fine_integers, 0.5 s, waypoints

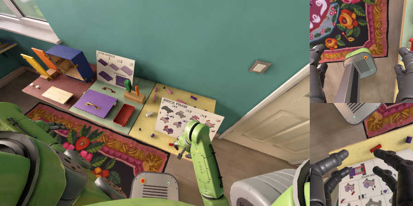R 282 -140 259, 0 0 -100, 57 82 0, 43, tips 18 -30 146, 18 29 146, -18 29 146, -18 -29 146. L 267 550 329, 0 0 -100, 90 -44 0, 126, tips 18 74 147, 18 -74 147, -18 -74 147, -18 74 147. Base. Camera 100 4 956, 57 4 -82, 8 -100 0
28246,-14027,25857,-9418,-29958,-58,4295,1842,-2952,14627,1842,2944,14618,-1842,2943,14618,-1842,-2948,14618,26718,54953,32862,26651,16610,16,12610,1842,7400,14657,1842,-7408,14654,-1842,-7408,14653,-1842,7408,14654,0,0,0

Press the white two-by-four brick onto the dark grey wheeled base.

28433,-13948,25818,-9415,-29945,-35,4335,1842,-2960,14610,1842,2979,14625,-1842,2979,14625,-1842,-2982,14625,26879,55039,32802,26655,16610,-24,12610,1842,7400,14657,1842,-7408,14654,-1842,-7408,14654,-1842,7408,14653,13023,4243,1702
